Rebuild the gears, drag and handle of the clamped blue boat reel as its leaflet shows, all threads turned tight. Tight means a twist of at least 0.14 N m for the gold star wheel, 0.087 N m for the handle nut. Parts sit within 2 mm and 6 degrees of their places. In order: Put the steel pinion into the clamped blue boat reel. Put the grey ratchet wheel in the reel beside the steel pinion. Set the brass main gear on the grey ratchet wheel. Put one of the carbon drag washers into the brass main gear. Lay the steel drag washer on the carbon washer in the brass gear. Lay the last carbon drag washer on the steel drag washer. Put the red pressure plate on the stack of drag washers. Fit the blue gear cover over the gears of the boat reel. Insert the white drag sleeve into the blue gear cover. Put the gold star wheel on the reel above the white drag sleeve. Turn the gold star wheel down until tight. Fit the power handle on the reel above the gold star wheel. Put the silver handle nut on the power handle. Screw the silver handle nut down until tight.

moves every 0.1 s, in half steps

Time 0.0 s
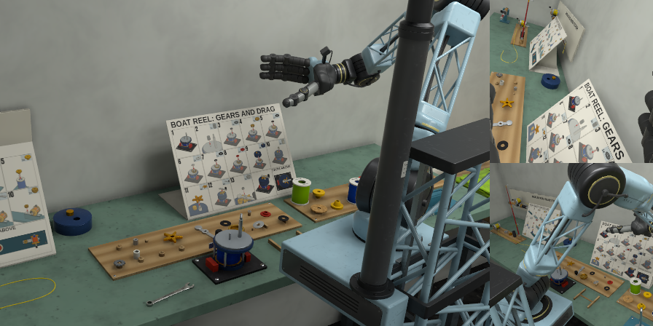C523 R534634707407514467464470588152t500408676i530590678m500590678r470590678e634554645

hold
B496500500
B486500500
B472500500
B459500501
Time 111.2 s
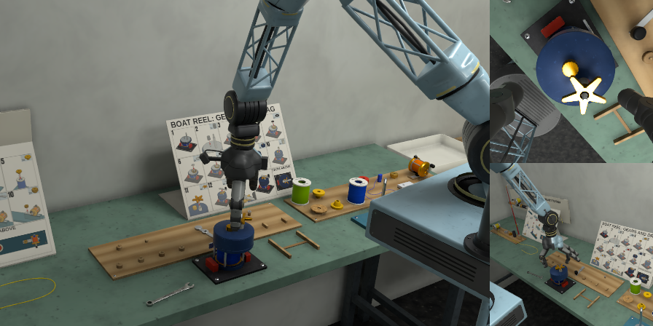C523 R510692616500600500506500600102t500436676i530624657m500562678r470624657e542524565

R500500489
R500500489t500497500
R500500489
R500500489
R500500489
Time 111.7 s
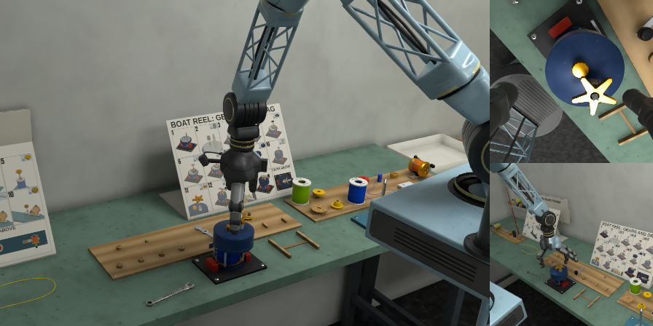C523 R510692613500600500505500600110t500432676i530624657m500565678r470624657e542524563

R501500490
R501500490
R500500492
R498500493
hold
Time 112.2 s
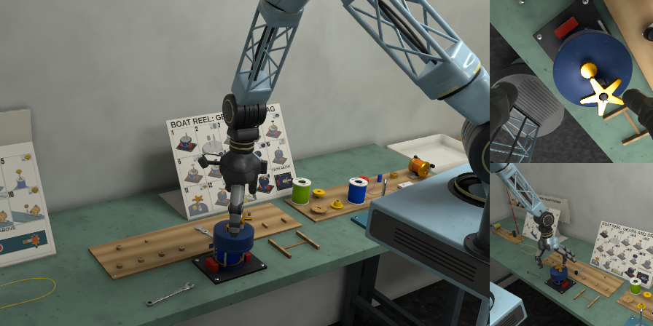C523 R510692611500600500505500600110t500432676i530624657m500565678r470624657e542523561

hold
hold
R500508503
R500518503
R499524501
R503522500
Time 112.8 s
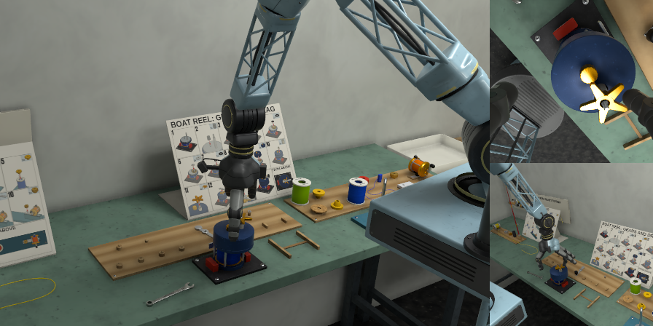C523 R510696611500600500505500600110t500432676i530624657m500565678r470624657e540525563

R520512499
R537502499
R542498487
R537498475
R523500461
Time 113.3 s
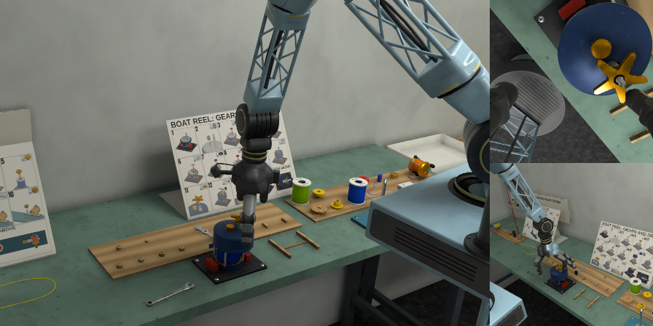C523 R518696608500600500505500600112t500432676i530624657m500567678r470624657e543523566

R511500456
R497500456m500498500e496496466
R480500460m500497500e490502461
R468500467e485508464
R460500482m500496501e483512468
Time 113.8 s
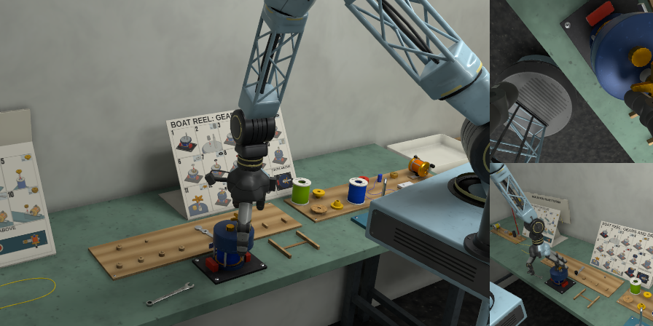C523 R515697598500600500506500600112t500432676i530624657m500567678r470624657e542522558

R456500497
R455500510m500497501
R463500525
R474500536
R489500544m500502500
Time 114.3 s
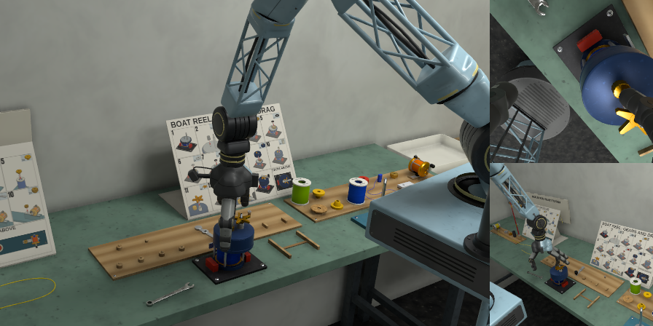C523 R505697602501600500506500600107t500432676i530624657m500562679r470624657e538527556

R500500547m500503499
R517500543m500504499
R531500534m500505499
R540500521
R544500508m500504499
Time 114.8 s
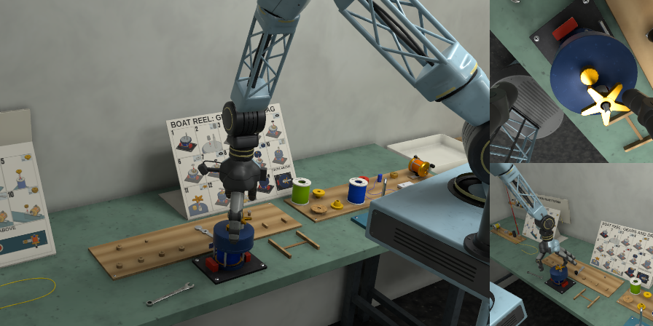C523 R511697612500600500505500600110t500432676i530624657m500565678r470624657e540526564

R544500491m500503500
R539498479m500502500
R531498466
R518500457m500499500
R501500455m500498500
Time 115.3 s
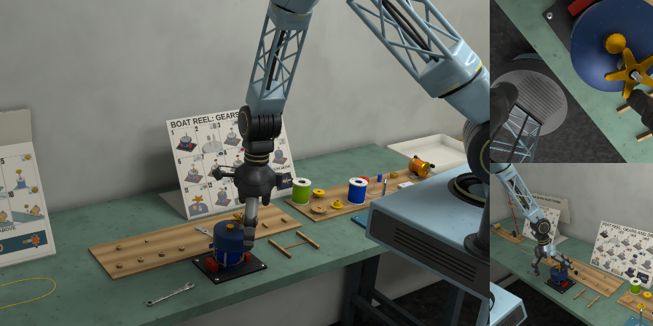C523 R519697605500600500505500600114t500432676i530624657m500569678r470624657e544522564

R487500458m500497500
R473500464m500496500
R464500474m500495501
R457500487m500495501
R455500504m500495501e481518479
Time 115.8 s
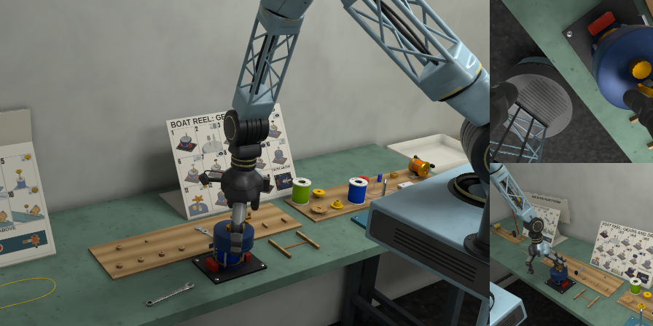C523 R512697597500600500506500600111t500432676i530624657m500566678r470624657e541523556

R460500520e481518491
R467500532e486516506
R482500540m500501500e492512520
R496500545m500502500e497508527
R510500545m500504500e503504532
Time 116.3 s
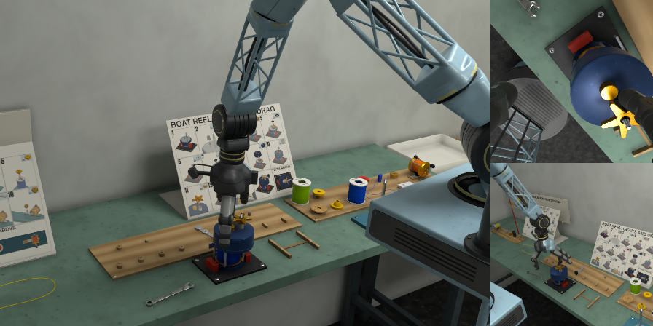C523 R505697605501600500505500600107t500432676i530624657m500561679r470624657e537527558

R523500540e510498534
R536500528m500505499e514492529
R544500514m500505499
R545500498
R542498484
